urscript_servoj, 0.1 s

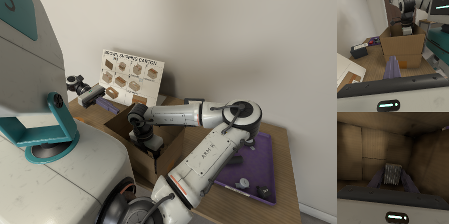R joints 110 24 -105 129 -76 83 110, 282 -106 32, -2 -17 -99, -15 -97 17, 57. L joints 46 77 -51 112 150 -59 100, 387 154 134, 1 -95 -31, -100 -1 0, 0. Torso joints 229. Base. Camera -8 -306 642, 67 32 -67, 45 -89 3
servoj([1.9207, 0.4200, -1.8330, 2.2558, -1.3328, 1.4450, 1.9120]) # right
rq_move(141) # right
servoj([0.7978, 1.3495, -0.8948, 1.9551, 2.6106, -1.0311, 1.7442]) # left
rq_move(255) # left
set_torso([0.229])
set_base([0.000, 0.000, 0.0000])

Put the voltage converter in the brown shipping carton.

servoj([1.9216, 0.4196, -1.8317, 2.2558, -1.3309, 1.4458, 1.9120]) # right
rq_move(115) # right
set_base([0.000, 0.000, 0.0001])
